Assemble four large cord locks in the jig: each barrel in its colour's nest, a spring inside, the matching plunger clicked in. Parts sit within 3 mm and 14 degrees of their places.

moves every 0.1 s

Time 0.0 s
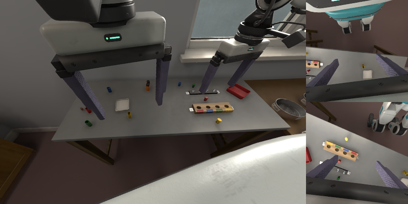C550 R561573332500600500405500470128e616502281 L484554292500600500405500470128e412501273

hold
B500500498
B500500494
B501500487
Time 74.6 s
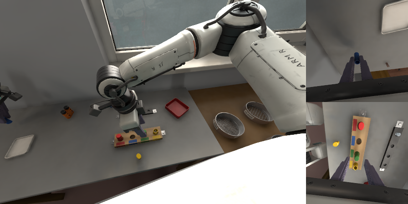C550 R486607304520598503483500599050e542521323 L315612318451587489522500402018e379541258

R508474516500513503500 L518463498500501500500
R513480526499516503500 L533468497
R516487533499517504500 L543479495
R518494536500517504500 L549490494
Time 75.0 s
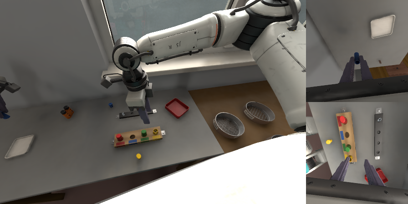C550 R492598316514599498509501600050e555518323 L331598316451586490521501402018e374532250

R518499537501516503500e529499499 L552498494
R518500536501516503500 L553501494
R518500536502516503500 L553501494
R519500536502516503500 L554501494
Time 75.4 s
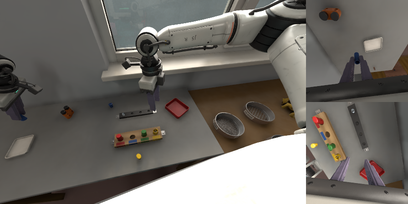C550 R500598332508600497534500594050e567519323 L354598314451586490521501402018e373530247

R518500536502516503500 L554501494e505495508
R518501536502517503500 L553501495e507495511
R517502535502516503500 L553501495e509496514
R516504533503515503500 L553501494
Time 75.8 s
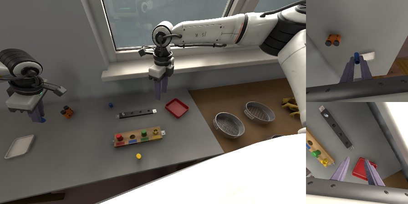C550 R508598348503600498556500583050e575521322 L377598311451586490521500402018e375528251

R513506526503512502500 L553501494
R509508518502509502500 L553501495500501499500e517490521
R505507510501506501500 L553501495e522482523
R502503504 L553500494e525483524
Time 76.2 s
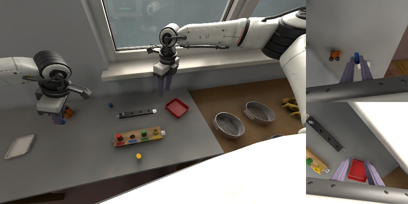C550 R511601355500600500566500575050e578523321 L401598309451586490520500402018e383523260

R500501501 L552500494e528484524
L552500495e531485524
L552500494e532492524
L552500494e533496523
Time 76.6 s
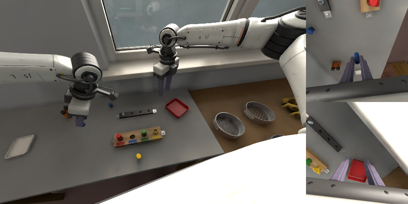C550 R511601355500600500566500575050e578523321 L424598306451586490520500402018e396517271

L552501494e537491521
L552500495500501500500e541491520
L552500495e540497518
L552500494e540502516
